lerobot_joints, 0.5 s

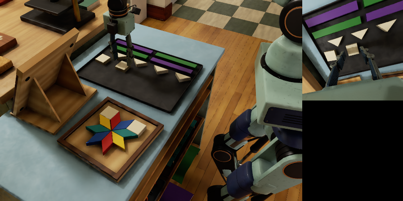R joints 34 55 26 87 -31 46 -68, 570 -162 59, 0 -1 -100, -95 30 -1, 56. Torso joints 405. Base. Camera 253 678 689, 17 -70 -70, -97 -23 0
{"j1.pos": 34.1, "j2.pos": 54.8, "j3.pos": 26.3, "j4.pos": 86.7, "j5.pos": -30.8, "j6.pos": 45.5, "j7.pos": -68.0, "grip.pos": 41, "t1.pos": 404.5, "forward.pos": 0.0, "left.pos": 0.0, "turn_left.pos": 0.0}

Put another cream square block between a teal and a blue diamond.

{"j1.pos": 33.4, "j2.pos": 56.8, "j3.pos": 25.3, "j4.pos": 86.5, "j5.pos": -31.5, "j6.pos": 43.6, "j7.pos": -67.4, "grip.pos": 41, "t1.pos": 404.5, "forward.pos": 0.0, "left.pos": 0.0, "turn_left.pos": 0.0}
